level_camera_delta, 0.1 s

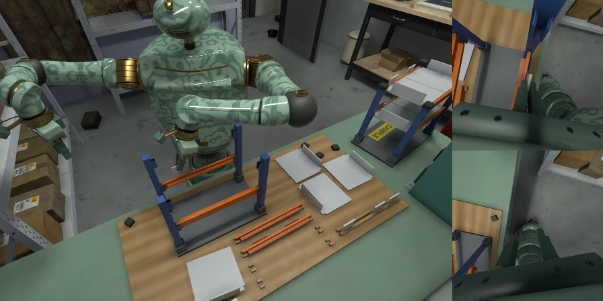R -529 519 524, 0 100 0, -81 0 59, 36. L -180 591 518, -30 94 -15, -44 0 90, 4. Base. Camera 813, -3 71 70, 100 5 0

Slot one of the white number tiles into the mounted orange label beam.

R500500500 L501509499500500500496 B500500500
